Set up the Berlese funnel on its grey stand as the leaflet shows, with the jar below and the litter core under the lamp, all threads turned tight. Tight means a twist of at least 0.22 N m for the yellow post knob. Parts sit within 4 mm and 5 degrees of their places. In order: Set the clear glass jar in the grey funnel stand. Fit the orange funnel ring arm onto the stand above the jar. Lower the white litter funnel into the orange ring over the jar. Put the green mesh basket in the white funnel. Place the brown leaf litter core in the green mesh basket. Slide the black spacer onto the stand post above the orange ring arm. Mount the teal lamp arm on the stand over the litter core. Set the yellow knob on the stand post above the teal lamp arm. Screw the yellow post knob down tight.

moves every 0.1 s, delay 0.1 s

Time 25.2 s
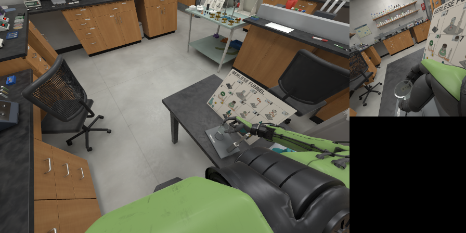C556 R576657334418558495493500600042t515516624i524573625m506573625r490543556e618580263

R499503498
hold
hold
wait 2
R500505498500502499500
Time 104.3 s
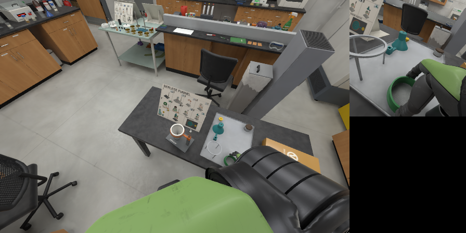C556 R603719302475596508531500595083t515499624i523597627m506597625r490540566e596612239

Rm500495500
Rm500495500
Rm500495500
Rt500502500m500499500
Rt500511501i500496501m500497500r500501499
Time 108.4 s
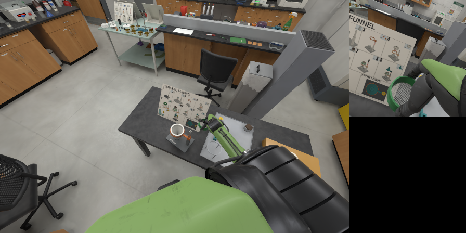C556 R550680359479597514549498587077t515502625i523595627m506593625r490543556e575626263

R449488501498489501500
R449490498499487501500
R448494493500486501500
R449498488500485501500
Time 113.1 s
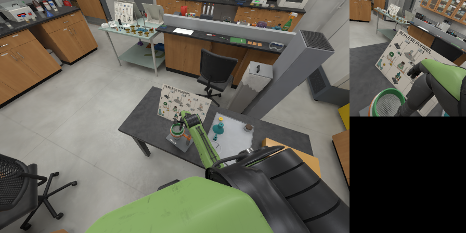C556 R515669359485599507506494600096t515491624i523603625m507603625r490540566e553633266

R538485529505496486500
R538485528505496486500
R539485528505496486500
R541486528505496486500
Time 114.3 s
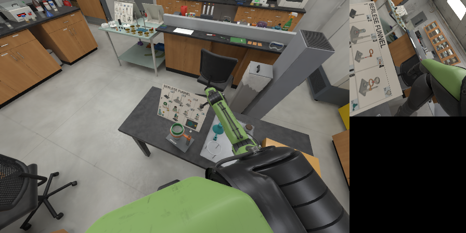C556 R571653398543585529477480595096t515491624i523603625m507603625r490540566e576616290

R543491525503496488500
R543491524503497488500
R541492522503497489500
R536493519503497490500
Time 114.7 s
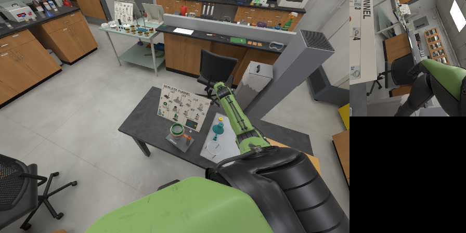C556 R590649409556575535469481593096t515491624i523603625m507603625r490540566e578610297

R528494514502498492500
R520495509502499495500
R510497504
hold
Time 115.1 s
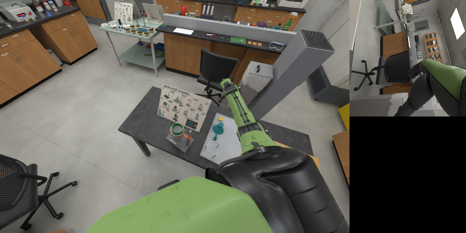C556 R599647413561570538465481592096t515491624i523603625m507603625r490540566e578607301

hold
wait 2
Rt500499500i499500500m499493500
Rt500498500i496501500m498475494
Rt500498499i493502499m499451475
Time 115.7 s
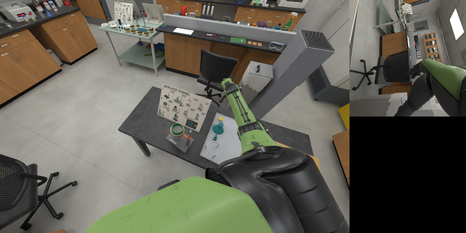C556 R599647413561570538465481592093t515490624i522604625m505593624r490540566e578607301

Rt500497499i493502499m500451455
R500500500m500470461
Rm500490479
Rm501498493
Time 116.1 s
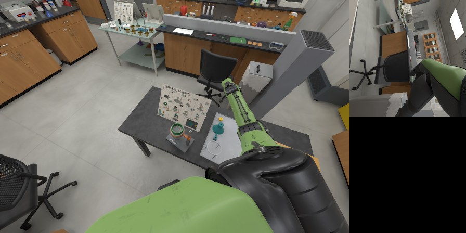C556 R599647413561570538465481592072t515487623i515606624m505544580r490540566e578607301

Rm501499495
hold
R500502500m500500497
R500506500e500507500
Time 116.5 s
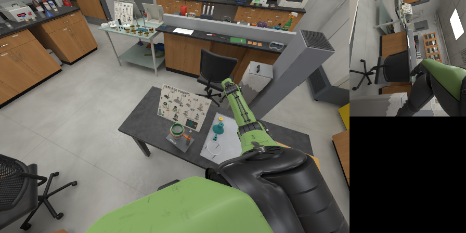C556 R600647413561570538465481592072t515487623i515606624m506543575r490540566e578607301

R500511500e501513500
R499516500e501518499
R500520500e500520500
R500524500e499521500
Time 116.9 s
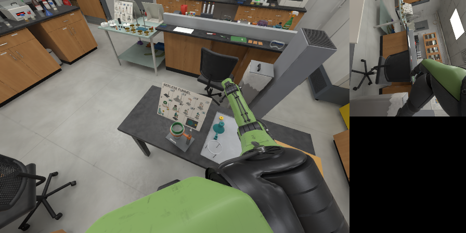C556 R600647413561570538465481592072t515487623i515606624m506544574r490540566e578607301

R499527500e498522501
R499526500e498522500
R500522500500500499500e500522500
R500522500e500522500
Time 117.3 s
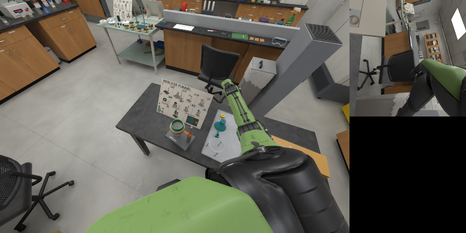C556 R600649413561570538465481592072t515487623i515606624m506544574r490540566e578608301

R499522499e500522500
R499522499e500522500
R500522500e500521500
R500522500e500521500
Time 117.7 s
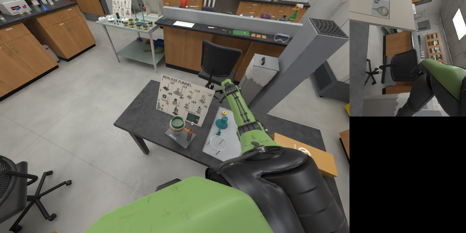C556 R600649413561569538465481592072t515487623i515606624m506544574r490540566e578608301

R499522500e500522500
R499522500e500522500
R499522500e500522500
R500523500e500522500
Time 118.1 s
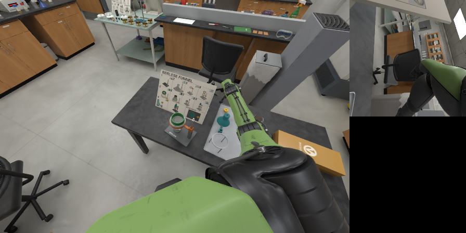C556 R599648413561569538465481592072t515487623i515606624m506544574r490540566e578607301

R500522500e500522500
R499522500e500522500
R499521500e500522500
R500522499e500522500
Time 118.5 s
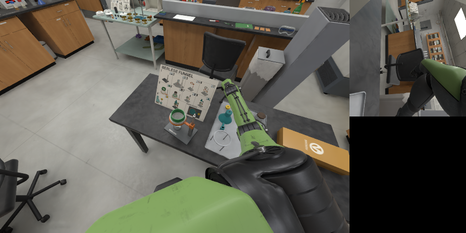C556 R599648413561569538465481592072t515487623i515606624m506544574r490540566e578607301

R500523499e500522500
R500523500e500522500
R499521500e500522500
R499516500e502521499
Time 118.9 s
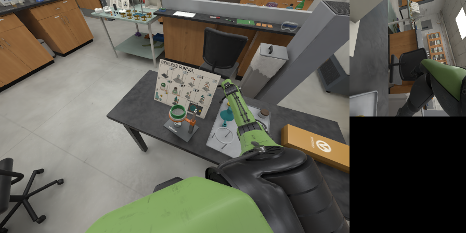C556 R599648413561569538465481592072t515487623i515606624m506544574r490540566e578607301

R500511500e502516499
R500506500e501508500
hold
hold
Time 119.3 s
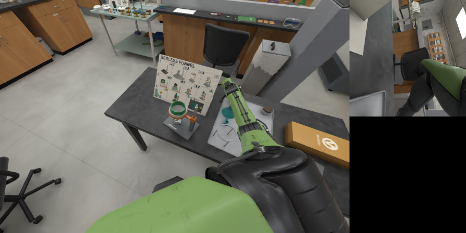C556 R599647413562569538465481592072t515487623i515606624m506544574r490540566e578607301

hold
R500501500
hold
R501500500500501501500t500510502i500495502
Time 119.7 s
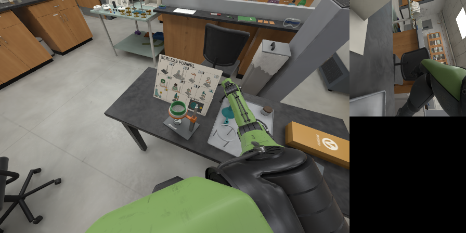C556 R599647413561569538465481592072t515488623i515605624m506544574r490540566e578607301

R505499499500504504500i500489502
R510498498501507506500t500508501i500489501
R513497497501510509500t500504500i500495500
R515497496501512510500t500503500i500498500
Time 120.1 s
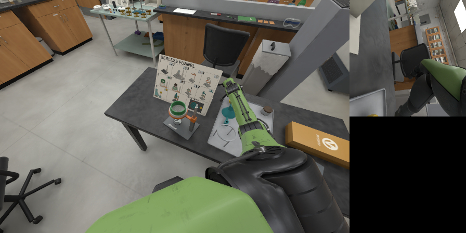C556 R603646412559574532476478595056t515498625i515594625m506544574r490540566e579605301

R516497496501513511500i500497500
R517498496502514511500t500499500i500499500
R518498496502515511500t500504500i500496500
R517497496502515511500t500501500i500501500
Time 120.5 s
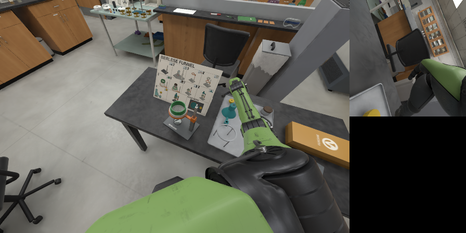C556 R610646410551583523501473596053t515499625i515592626m506544574r490540566e581603303

R517498495503514511500
R516499494503514510500
R516499494503515510500i500501500
R516499494503515510500
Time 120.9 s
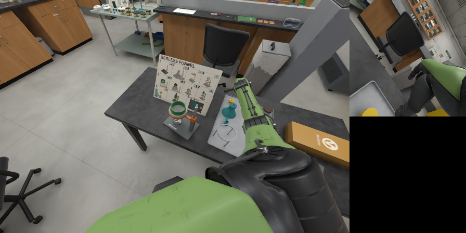C556 R617646408541590516526471592053t515501625i515593626m506544574r490540566e582600305

R515501493504515510500
R515501492504515509500
R516500491504515509500
R516500491504515508500
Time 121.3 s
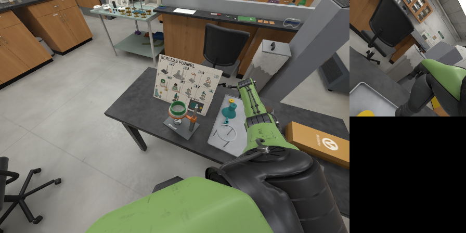C556 R624646404529595514553472580053t515501625i515593626m506544574r490540566e584598305

R517500491503515508500
R517500490503516508500
R517500489504516508500
R517499488504516507500
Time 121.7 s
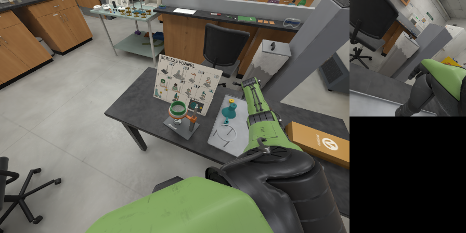C556 R631647400521597513574476563053t515501625i515593626m506544574r490540566e585595306

R517499487503517507500
R516499487504517506500
R516499487504516505500
R516499486504516505500
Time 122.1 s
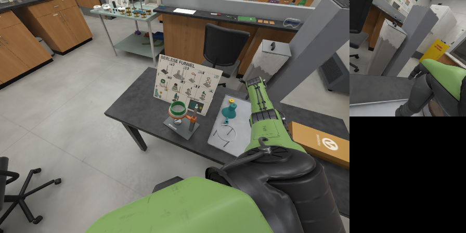C556 R638647395515598514589481541053t515501625i515593626m506544574r490540566e587593307

R516499486504517505500
R515499485504517505500
R514499485504517505500
R514498485504517504500
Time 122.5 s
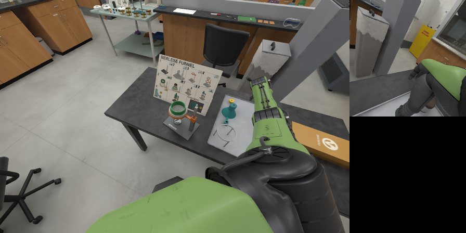C556 R645646389511598517598486515053t515501625i515593626m506544574r490540566e588591307

R514498485504517503500
R513499484504517503500
R512499484505518503500
R512499485505518503500
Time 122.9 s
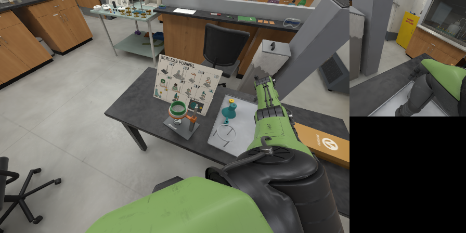C556 R650646383512597521599490491053t515501625i515593626m506544574r490540566e589589308

R511498485505517502500
R511499484505517501500
R510500484505517501500
R509500485505517502500
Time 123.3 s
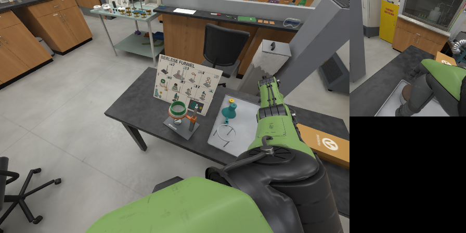C556 R655646376515596525594495465053t515501625i515593626m506544574r490540566e590587308

R507501487505515502500
R506502489505513501500
R504501491504510500500
R502501494502507500500
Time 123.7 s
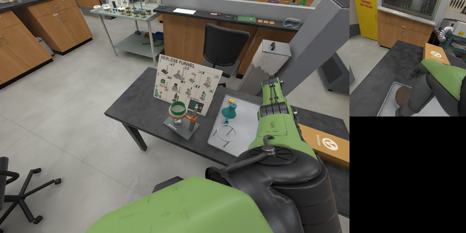C556 R658646372519594529584500446053t515501625i515593626m506544574r490540566e590586309

R501500497
R500500499
R500500500500500500500
hold
R499502500500499500500
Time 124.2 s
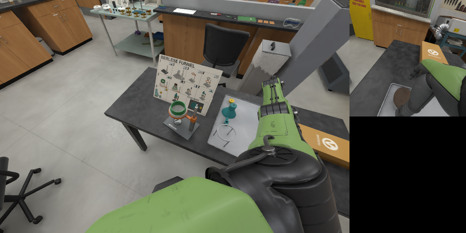C556 R659647371519594529583500445053t515501625i515593626m506544574r490540566e590585309

R499510500500497500500
R500517500500494500500
R500517500500494500500
R500513500500495500500
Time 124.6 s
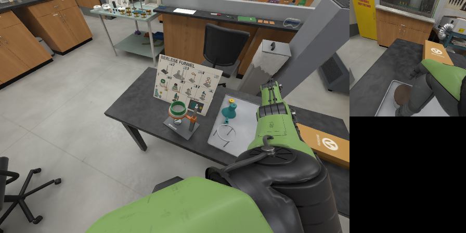C556 R658652371517594530587500450053t515501625i515593626m506544574r490540566e589587309

R500506500
R500502500
hold
Rt500503500i500496500
hold
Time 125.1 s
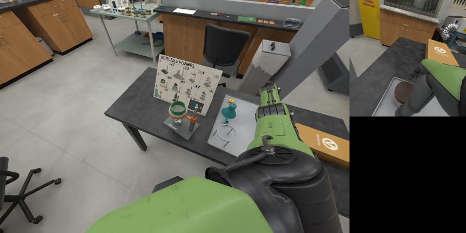C556 R658654371516594531588500452053t515501625i515593626m506544574r490540566e589587309

Rt500503500i500496500
Rt500503500i500496500
Rt500503500i500496500
Rt500503500i500496500
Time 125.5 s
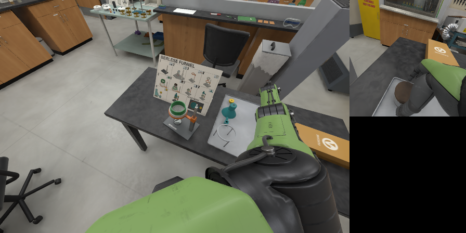C556 R658654371516594531588500452045t515505625i515586626m506544574r490540566e589587309

Rt500503500i500496500
Rt500503500i500496500
Rt500503500i500496500
Rt500503500i500495500
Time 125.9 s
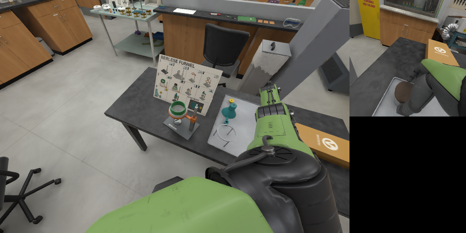C556 R658654371516594531588500452039t515508625i515582626m506544574r490540566e589587309

Rt500503500i500495500
Rt500503500i500500499
Rt500503500i500502500
Rt500500499i500498500
Rt500505500i500492500m500500499r500500499
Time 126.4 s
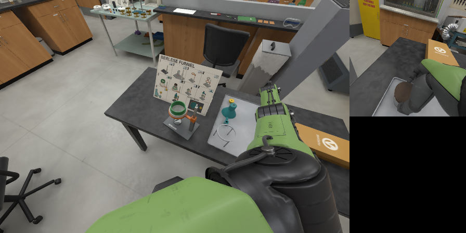C556 R658654371516594531588500452036t515511625i515580625m506544574r490540566e589587309

Rt501510499i501486498m500500497r500500497
Rt501514499i501485498
Rm500500497r500500497
Rt501516498i502485498m500500497r500500497
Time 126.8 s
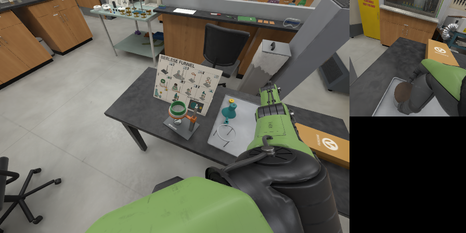C556 R658654371516594531588500452033t515512624i515576625m506544571r490540563e589587309

Rm500500497
Rm500500497r500500497
R500497500500501500500
R500491500500503500500m500500497r500501497
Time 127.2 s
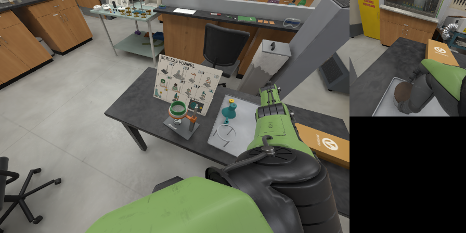C556 R658654371516594530588500452033t515513624i516577626m506544567r490540559e589587309

R500486500500505500500
R499485500500505500500m500500497r500501498
R499487500500504500500
Rm500501498r500501499
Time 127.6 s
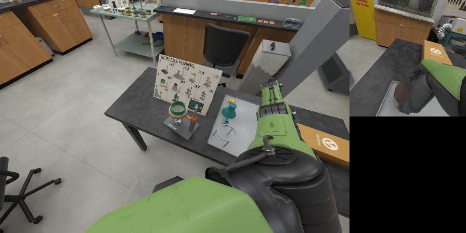C556 R658648371518594529584500446033t515513624i516577626m506544564r490542557e590586309

R500498500
hold
hold
R499498500
R499495500e500497500
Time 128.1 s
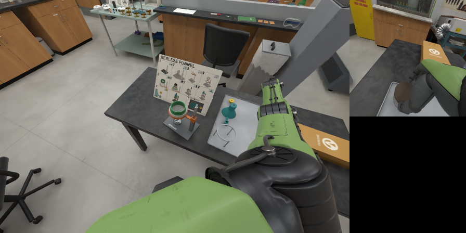C556 R658648371518594529584500446033t515513624i516577626m506545563r490542557e590586309

R500491500e500492500
R500486499e500486500
R500481499e500481500
R499476499e500479500
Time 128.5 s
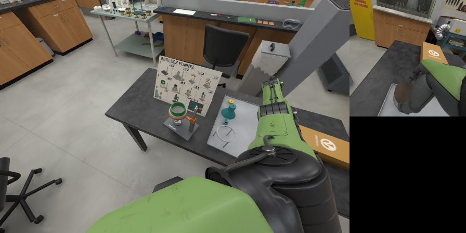C556 R658648371518594529584500446033t515513624i516577626m506545563r490542557e590584309

R499472500e501478500
R500473499e501477500
R500476499e500478500
R499476499e500478500
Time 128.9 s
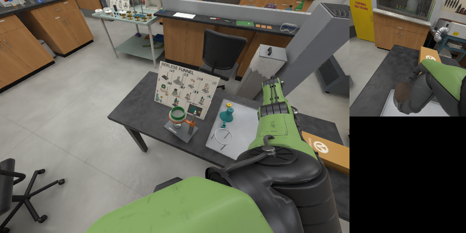C556 R659646371519594529584500446033t515513624i516577626m506545563r490542557e590584309

R499476499e500478500
R499477499e500479500
R499478499e500478500
R499477499e500478500
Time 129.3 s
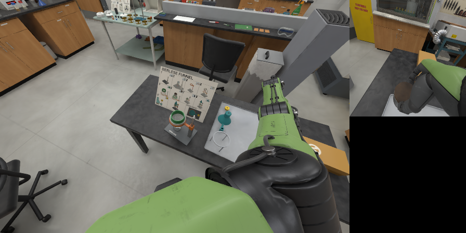C556 R658646371519594529584500446033t515513624i516577626m506545563r490542557e590584309

R500476499e500478500
R500477499e500478500
R499477499e500478500
R499477499e500478500
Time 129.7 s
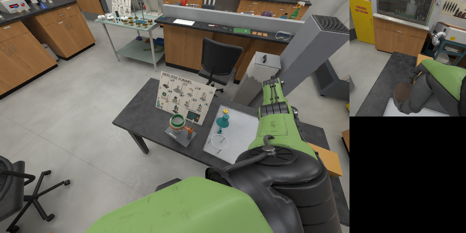C556 R658647371519594529584500446033t515513624i516577626m506545563r490542557e590585309

R499476499e500478500
R499477500e500478500
R499477500e500478500
R499478499e500479500
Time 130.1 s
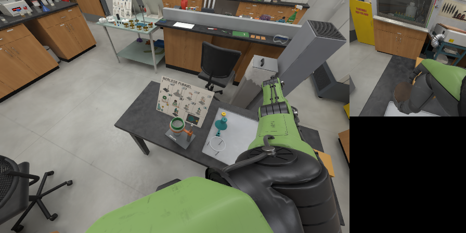C556 R658647372519594529584500446033t515513624i516577626m506545563r490542557e590586309

R500482499e499479500
R500488499e499485500
R499493500e500493500
hold
